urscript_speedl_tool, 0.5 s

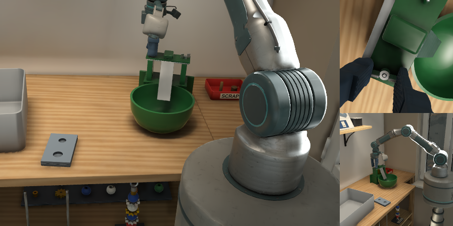R -8 538 1330, -1 100 0, 9 0 -100, 33. Base. Camera 741, 5 50 86, 100 -9 0

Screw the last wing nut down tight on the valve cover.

speedl(in_tool([-0.022, -0.010, 0.002, -0.01, 0.00, 1.49]), a=5)
rq_move(185)
set_base([0.000, 0.000, 0.000])
